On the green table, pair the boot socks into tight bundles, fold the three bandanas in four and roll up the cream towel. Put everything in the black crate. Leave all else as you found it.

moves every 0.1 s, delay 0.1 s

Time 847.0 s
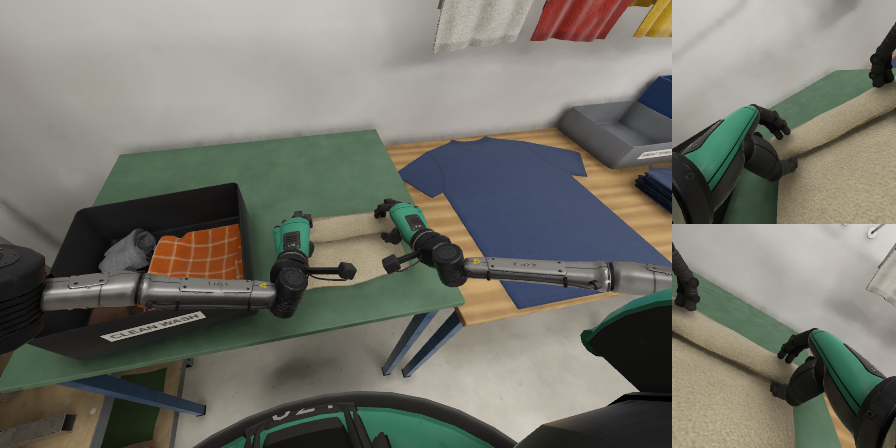C550 R529626355472585545484449585039t515520624i524574625m506574625r490541563l478540556e613557277 L484626346508585552517550415038t515480624i524426625m506426625r490459564l478460557e411561278 E489549

R501499498488499497500i500499500m500499500r500500502l500500502 L500498498488500498500
R501499498489500498500 L501498498490500498500r500501501l501500502
R500499497491500498500 L501499498491500498500
R500499497492500499500r500499501 L500499498492500498500
R500499498494500499500l501499501 L500499498494500499500
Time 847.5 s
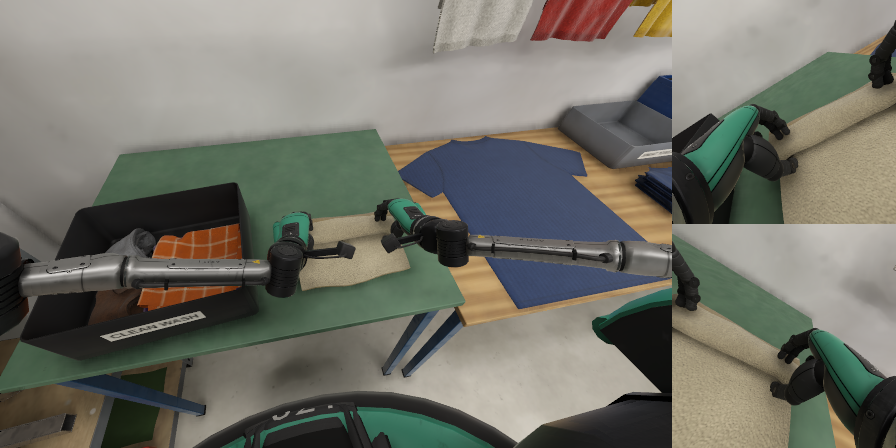C550 R529626353476593528481467593038t515520624i524573625m506573625r490541565l478540559e613553280 L485626344512593535519532407038t515480624i523426625m506427625r490460566l479461560e409557279 E489549

R500499498496500499500 L501500498
L501500499498500500500
R501500499
L500499500
hold
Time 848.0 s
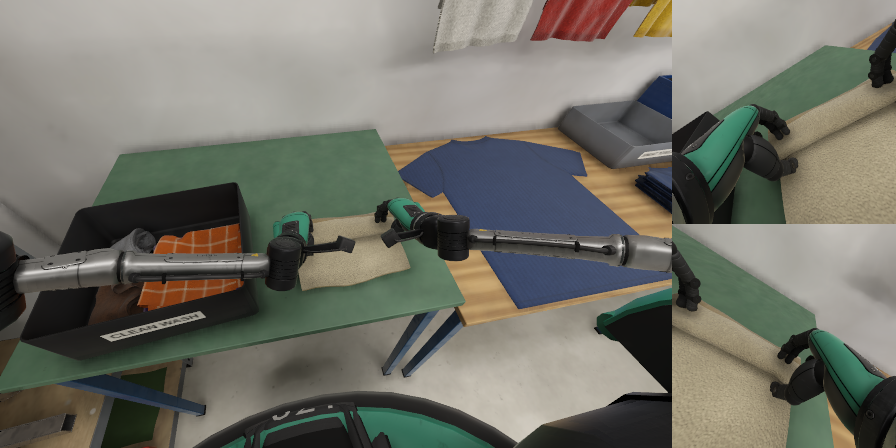C550 R529626352477594523481472594038t515520624i524573625m506573625r490540566l479539560e613552280 L485626344512595530519527406038t515480624i523426625m506427625r490460566l479461560e408556279 E489549

hold
R499494504493500499500 L499493503494500498500e498489503
R498489509486501498500 L498487508487500497500
R495484519482501497500 L496483519482500496500
R494486527481500496500e483488528 L495487527480500496500
R493489533480500496500e476489533 L494490533480500496500
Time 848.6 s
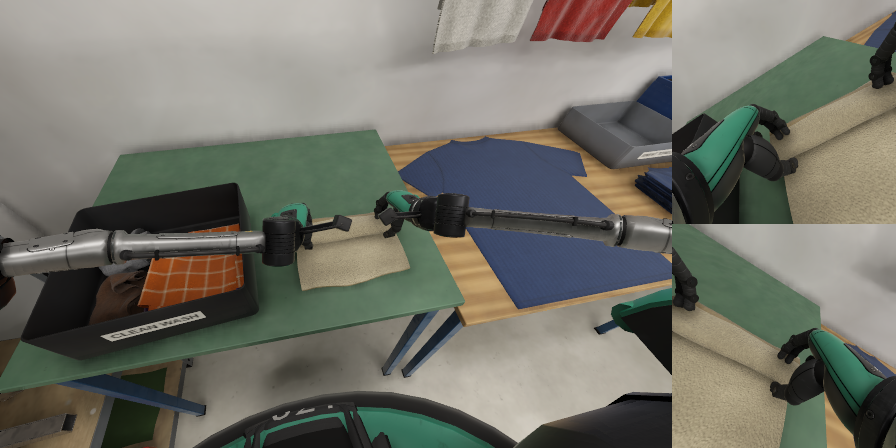C550 R529623356479597509482487597038t515520624i524573625m506573625r490540566l479539560e611549285 L484623347515598516520513403038t515480624i523426625m506427625r490460566l479461560e408550281 E489549

R493494532481500497500 L494494532482500496500
R494498520488500498500 L496497521489500497500
R498499508
L500499500
R500498498 L500498498500500500500
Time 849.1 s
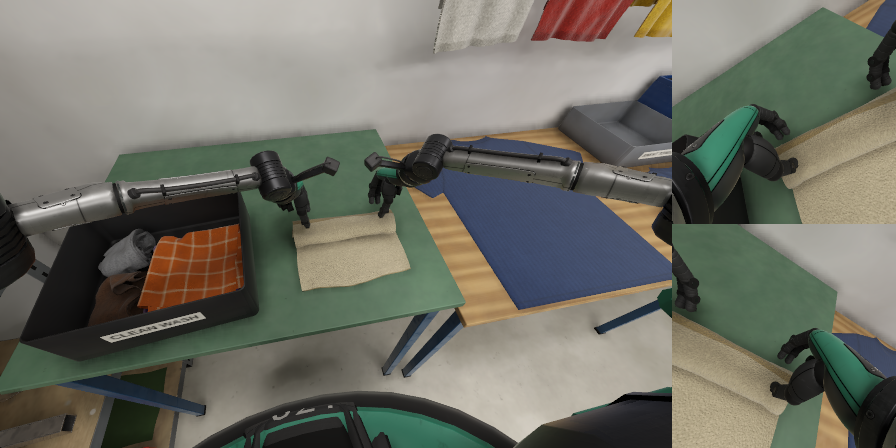C550 R526620366484598485481512597038t515520624i524573625m506573625r490540566l479539560e602546296 L483620357521598492519488403038t515480624i523426625m506427625r490460566l479461560e413546284 E489549

hold
hold
hold
R499505504497499500500t500499500i500502500m500502500 L499507504498500500500t500501500i500499500m500498500
R499511506495499499500 L499512507496500500500
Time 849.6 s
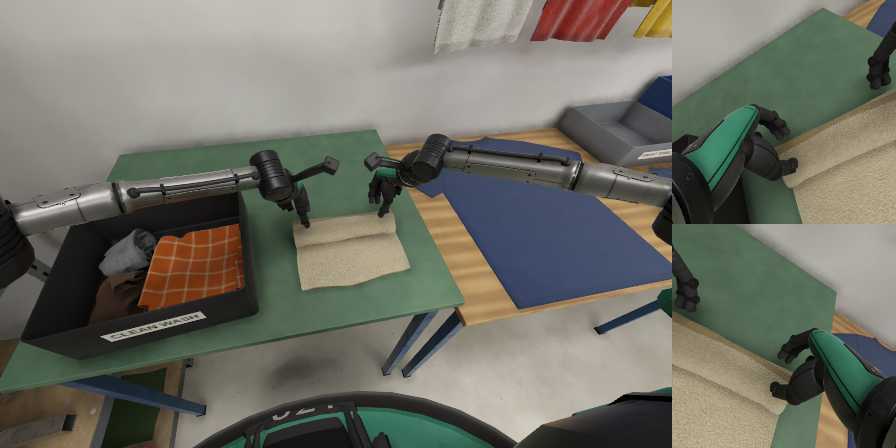C550 R526620366484598485481512598038t515520624i524573625m506573625r490540566l479539560e602546296 L482620357521597492519488403038t515480624i523426625m506427625r490460566l479461560e413546285 E489549

R499515506m500501500 L499516506
R500516503t500499500 L500516503
R500515500 L500515500
R500512499 L500512499500500500500e504503501
R500509499 L500509499
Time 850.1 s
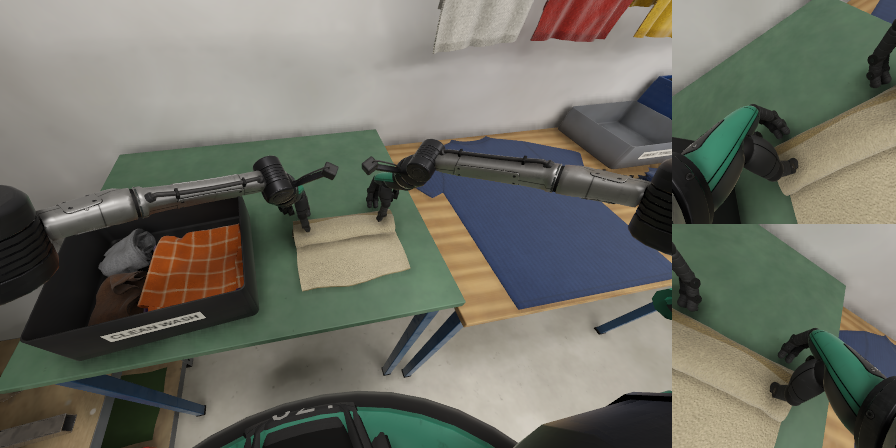C550 R526627368485597480480517597041t515519624i524575625m506575625r490540566l479539560e598549298 L482627359521597488519484403040t515481624i523426625m506425625r490460566l479461560e417549285 E489549

R501507500500500500500 L500506500
hold
Lt500501500
hold
hold
R501502498t499505500i500495500m500495500 L500501499499500500500t500496500i500504500m500505500
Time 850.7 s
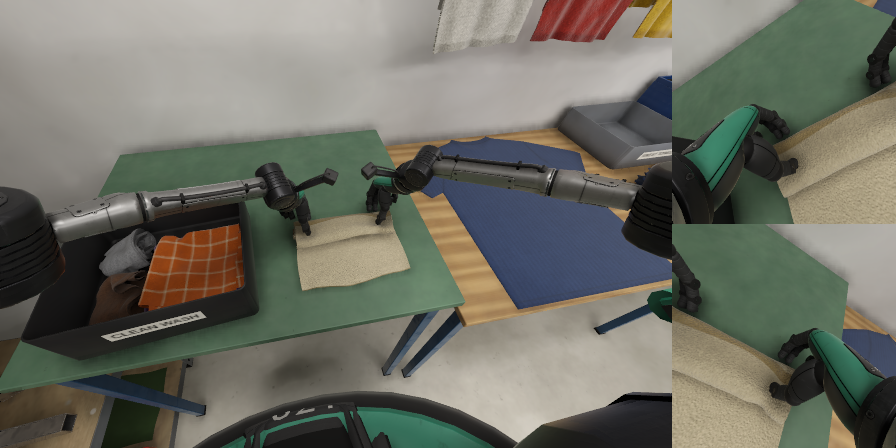C550 R526629368485597480480517597041t516519624i524575625m506575625r490540566l479539560e597550299 L482630359521597488519484403040t515481624i523426625m506425625r490460566l479461560e418550286 E489549

R501503496499501500500 L501501498
R501503496498501499500i500495500m500495500 L501501497498500499500t500496500m500505500
R501502496498500499500t499504500i500495500m500495500 L501500497t500496500i500504500m500505500
R501501496500500500500t499503500m500495500 L500500497t500497500m500505500
R501501496502500500500t499503500i500495500m500495500 L501499497502500501500t500497500i500504500m500505500
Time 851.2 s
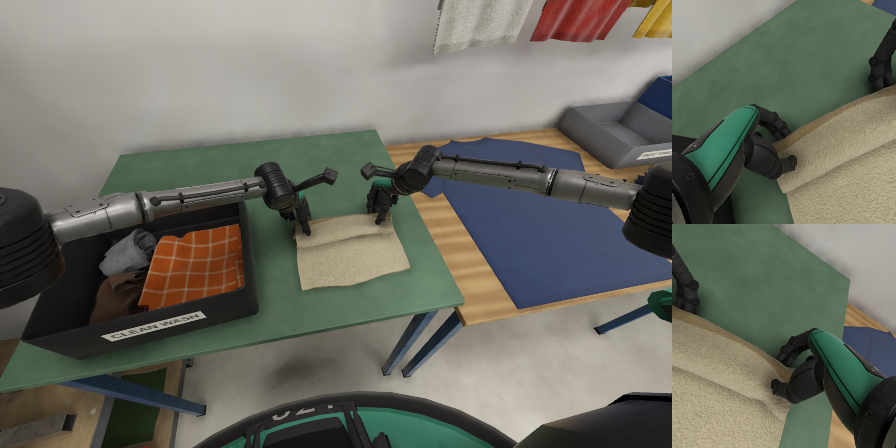C550 R526630367486597478481519596028t515525624i524568625m506568625r490540566l479539560e597550299 L483630358522597486519481404029t515476624i523431625m506432625r490460566l479461560e417550286 E489549

R502500495503500501500t500503500i500495500m500495500 L501499496503500501500t500496500i500504500m500505500
R501500495504500501500t500503500i500495500m500495500 L501499495504500501500i500504500m500505500
R501500495505500501500t500503500i500495500m500495500 L501499496505500501500t500496500i500504500m500505500
R501500495506500501500t499503501i500495500m500495500 L501499496505500501500t499496500i500504500m500505500
R502500494507500501500i500495500m500494500 L500499495506500502500t499496500i500504500m500506499
